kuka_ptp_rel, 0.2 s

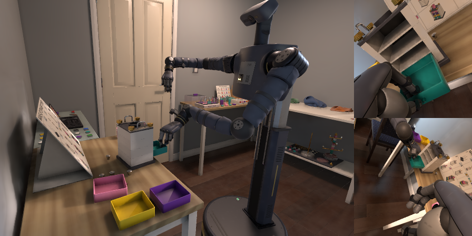R joints 75 90 -74 98 124 -74 -67, 420 -430 267, 0 1 -100, 34 94 1, 29, tips 15 25 124, 24 69 125, 6 69 125, -10 40 66, -22 40 59. L joints 35 4 -66 85 -19 -95 87, 551 11 46, 24 11 -97, -85 -45 -26, 0, tips 16 -39 124, 25 -51 126, 7 -53 125, -10 -43 56, -22 -42 50. Torso joints 757. Base. Camera 744 903 437, -27 -93 -26, -96 27 3

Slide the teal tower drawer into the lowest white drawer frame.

R: PTP_REL {A1 0.01, A2 -0.05, A3 0.01, A4 -0.01, A5 -0.04, A6 0.00, A7 0.06}
R: GRIP(29.1)
L: PTP_REL {A1 0.34, A2 0.04, A3 0.40, A4 -0.79, A5 0.29, A6 0.79, A7 -0.20}
